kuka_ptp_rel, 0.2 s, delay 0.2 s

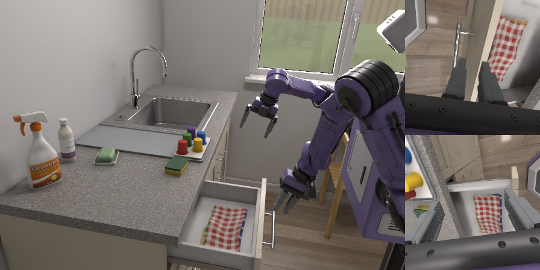R joints 91 77 110 126 49 118 100, 446 -295 1061, 30 -1 -96, -95 2 -30, 94. L joints 151 1 54 135 -65 -46 37, 325 16 934, 35 0 -94, 94 0 35, 22. Torso joints 731. Base. Camera 419 902 1555, 18 -90 -41, -98 -21 4

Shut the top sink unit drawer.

R: PTP_REL {A1 0.06, A2 0.09, A3 0.06, A4 0.27, A5 0.01, A6 0.08, A7 0.13}
L: PTP_REL {A1 -3.14, A2 -5.32, A3 -1.86, A4 -2.43, A5 -5.28, A6 3.43, A7 4.51}
